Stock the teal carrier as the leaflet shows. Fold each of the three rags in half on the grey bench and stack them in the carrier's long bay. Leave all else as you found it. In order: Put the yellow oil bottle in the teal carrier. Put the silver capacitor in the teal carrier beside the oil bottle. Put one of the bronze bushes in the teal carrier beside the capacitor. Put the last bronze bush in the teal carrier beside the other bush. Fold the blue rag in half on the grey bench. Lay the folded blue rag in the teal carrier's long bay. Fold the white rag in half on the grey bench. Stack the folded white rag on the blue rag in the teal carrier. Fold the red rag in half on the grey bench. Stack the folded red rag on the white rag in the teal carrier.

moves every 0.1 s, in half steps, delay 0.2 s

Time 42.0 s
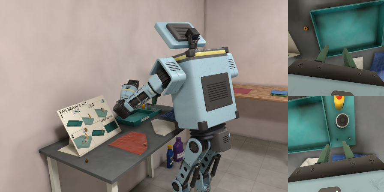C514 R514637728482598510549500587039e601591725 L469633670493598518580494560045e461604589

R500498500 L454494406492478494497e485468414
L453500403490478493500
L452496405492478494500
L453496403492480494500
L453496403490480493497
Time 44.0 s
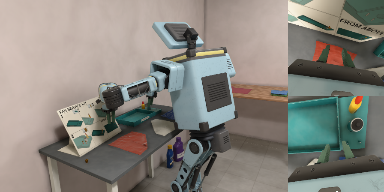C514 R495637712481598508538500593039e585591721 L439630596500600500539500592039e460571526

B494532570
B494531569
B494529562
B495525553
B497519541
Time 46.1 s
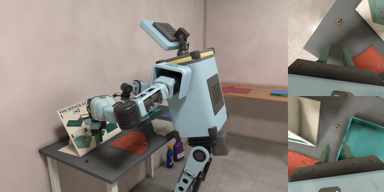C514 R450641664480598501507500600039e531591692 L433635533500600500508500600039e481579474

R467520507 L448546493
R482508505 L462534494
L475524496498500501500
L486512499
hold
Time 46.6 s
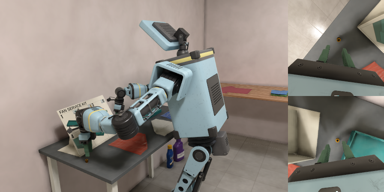C514 R440647665479598501507500600039e526590685 L419647531500600500508500600039e478590482

hold
hold
hold
R499512503 L496510505
R497530506 L488528511
R497542506 L485540513502498499500
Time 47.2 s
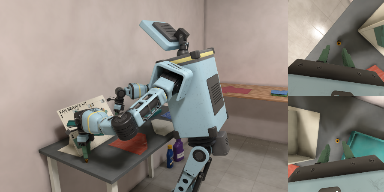C514 R440648666479598501508500600039e526590685 L418648531500600500508500600039e477591483

R496540505 L489540509
R499532503 L495532503500500500500
R500518500 L499520503
R498510501 L500512500
R497508499 L500510500
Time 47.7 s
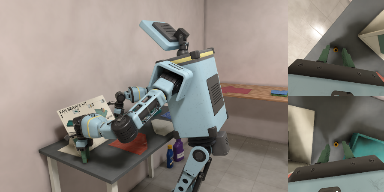C514 R440657667479598501508500600039e526593681 L415657533500600501507499600039e477596487

R497510499 L500510500
R498510501 L500510500
R498510501 L500512500
R497510499
R498512501502500499470 L500510500499500498470
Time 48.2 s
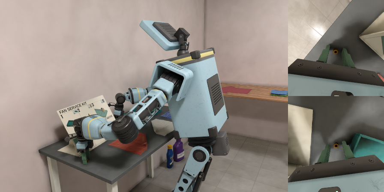C514 R439659667479598501507500600039e526593680 L415658533500600501507499600039e477596487

hold
R498510501
hold
R499508514 L501508502
hold
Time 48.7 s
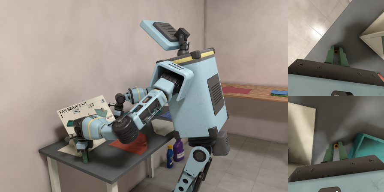C514 R439659665479598501507501600013e525594679 L415658533500600501507499600013e477596488

R500510509502502499495 L501508502499500498495
R499510507502502499504
hold
hold
hold
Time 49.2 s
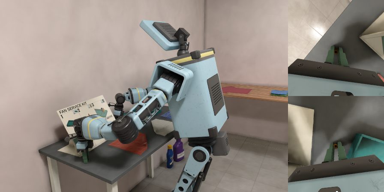C514 R439659666479598501508501600013e525593679 L415658533500600501507500600013e477596488

hold
R502484508 L502484508
R508454507 L506460519499502498500
R522422502 L514448549500512500500
R542412501 L530460577500522500500
R559414506 L537470594500528500500
R565420514e543482568 L537474598500528500500
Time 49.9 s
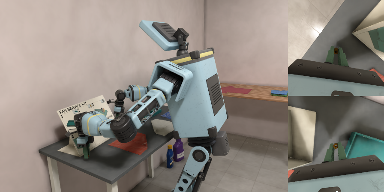C514 R442647667479598502508500600013e529591689 L418651541500600500513500599013e474596490

R575446531e554488571 L538478600502528499500
R583476549 L538478600502528499500
R580508560 L538478600500528500500
R567526561 L537476601500528500500e471504567
R550530548 L537478601500528500500e462484563
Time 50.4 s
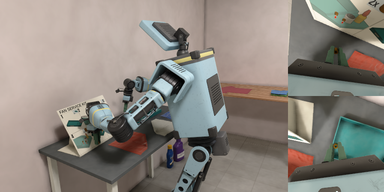C514 R464633677479598502508499600013e545590707 L429643570500600500541500591013e468602505

R532520532 L537476598502528499500e460476564
R516512516 L539478597502528499500e463476569
L538476600502528499500e466472577
L538478600500528500500e471472583
L537478598500526500500e480480587
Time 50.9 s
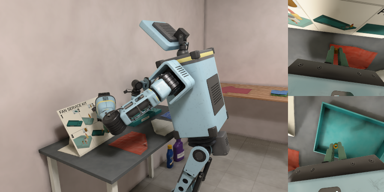C514 R471637684479598502508500600013e554592712 L440637597500600500564499577013e458596524

L536478592502526499500e483474583
L531482583502524499500e491474577
L525484564500518500500e498484561
L517490543500512500500e501492543
L509498520
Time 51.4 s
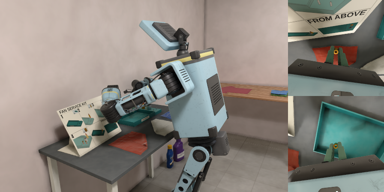C514 R471637685479598502508500600013e554591712 L448632619501600500579499562013e455590546

L502498508
hold
hold
hold
B500498497
B501494487
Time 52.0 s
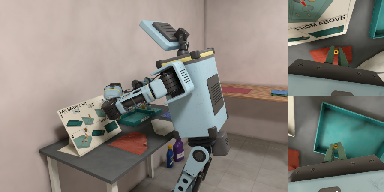C514 R471637684480598502508500600013e554592712 L450631624501600500581499559013e455590548

B502487473
B503480460
R503502505 B503475448
B504470439
B504467433
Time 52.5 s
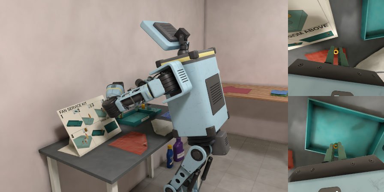C514 R483637699480598504517499599013e572592720 L456631640501600500586499551013e454590569

B504466430
B503466429
B503467432
B503470437
B503474445
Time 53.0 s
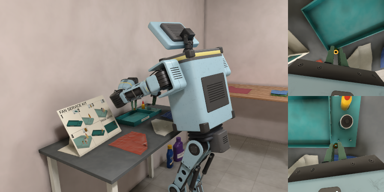C514 R522638733481598509542500591013e614592731 L481631684501600500596499527013e461590615

B503479456
B502485469
B501492483
hold
hold
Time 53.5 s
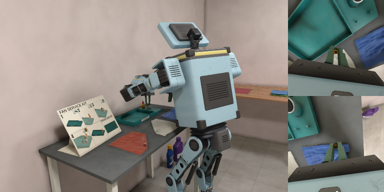C514 R554638750483598512557500582013e639592732 L504631708500600500599500510013e471590640

hold
hold
hold
hold
hold
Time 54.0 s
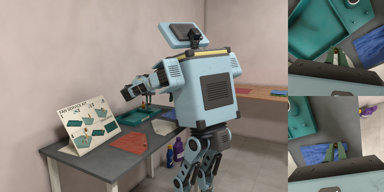C514 R553638750483598512557500582013e638592732 L504631708501600500599499510013e470590640

hold
L503508523
L506516550
L510522573
L512528586
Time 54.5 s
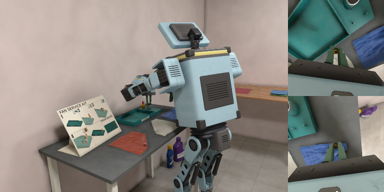C514 R553637750483598512557500582013e638592732 L504632713501600500599499510013e474590644

L511534580502502501500
L507538564
L504540537
L503536515
L501522503
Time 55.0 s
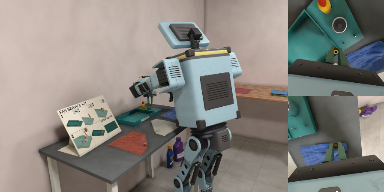C514 R553638750483598512557500582013e639592732 L506642731501600500600499510013e488588657

hold
hold
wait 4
L502500501
L506500501
L509500501
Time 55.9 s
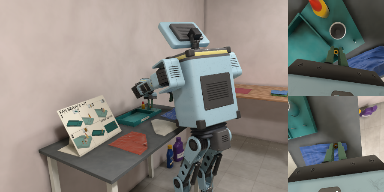C514 R553637750483598512557500582013e639592732 L507644731501600500600499510013e488589657

L510500499
L510502499
L512502500
L512502500
L509500501
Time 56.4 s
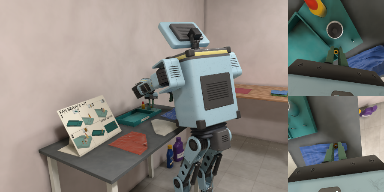C514 R553637750483598512557500582013e639592732 L509645731501600500600499510013e490590657

L507502500
L510502499
L510502499
L510500499
L509502501
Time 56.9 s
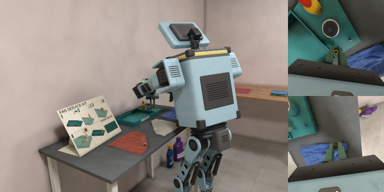C514 R553638750483598512557500582013e639592732 L512645731501600500600499510013e491590658

L504508500
L500512500
L500512500
L500510500
L500512500
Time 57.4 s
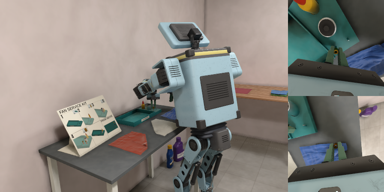C514 R553638750483598512557500582013e639592732 L513647731501600500600499510013e492591658

L500512500
L500510500
L500510500
L500512500
L500512500
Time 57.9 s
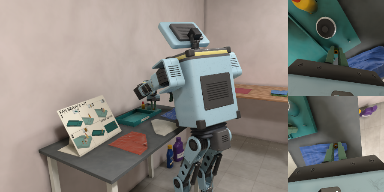C514 R553637750483598512557500582013e639592732 L513650731501600500600499510013e492593657

L500510500
L500510500
L500512500
L500518500
L499500502
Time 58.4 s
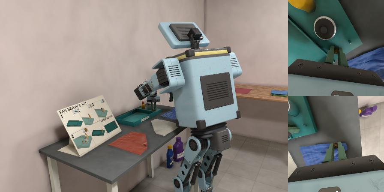C514 R553637749483598512557500582013e638592732 L513652732501600500600499510013e493593657

hold
hold
hold
R500498500
L500500500500500500513
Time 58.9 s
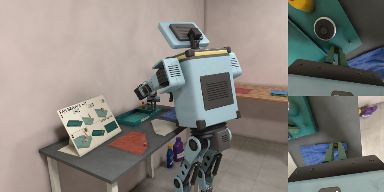C514 R553637750483598512557500582013e638592732 L513652732501600500600499510013e493593658

hold
hold
hold
L501494498
L501472498
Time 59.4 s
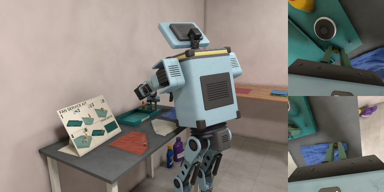C514 R553637750483598512557500582013e638592732 L513652732501600500600499510026e493593657

L509452493500502500503
L533454471500510500500
L559472447500518500507
L573490434500522500500
R494500499 L579500428500524500504e493522480
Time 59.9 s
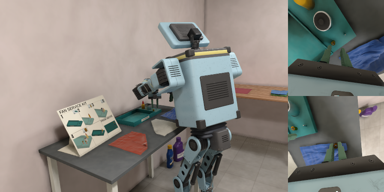C514 R553637750483598512557500582013e638592732 L522642724500600501600500500033e489593655

R470500496 L580506426500526500500e497520485
R441500491 L582506427498526499504
R413504486 L580508426498524499500
R400502485 L579506428500524500504
R401508486501500503500 L581504429500524500500e515506506
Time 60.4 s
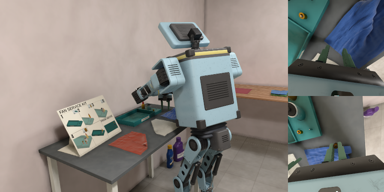C514 R541638748484598511557500582013e627592731 L542644706500600501598500479041e489600651

R417518488 L584504428498524499504e517496515
R450528494 L582506427498524499500e524504514
R480532498 L581506429500524500503e532504516
R498522499 L576504433500524500500e535498520
R500504500499498502500 L567502442500522500500e530484527
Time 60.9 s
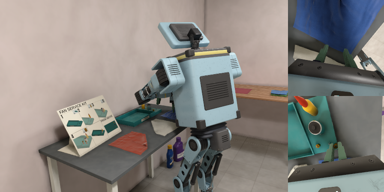C514 R524644745483598512557500582013e609592726 L566646684500600501590501456052e495601654

L550504455498516499500e526488522
L532502470498510499500e522498510
L515500486
L505500496500502500503
hold
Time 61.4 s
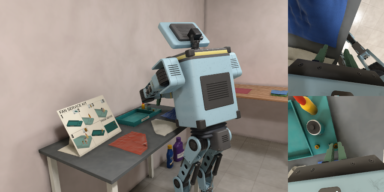C514 R524644745482598511556501583013e610592725 L576646675500600500584500446052e502599658

hold
L500500500
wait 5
R498502496
R495502493501502498500
R493502491
